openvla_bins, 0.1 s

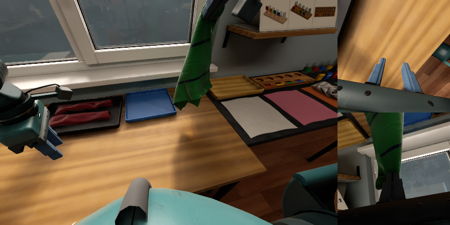R 96 -238 296, -15 -10 98, -98 13 -14, 2. L -296 93 329, 0 74 68, 53 58 -63, 36. Base. Head -11 43. Camera 443, 0 -73 -68

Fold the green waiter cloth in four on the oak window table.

125 125 119 134 128 128 0 128 128 128 128 128 128 82 128 128 128 128 128
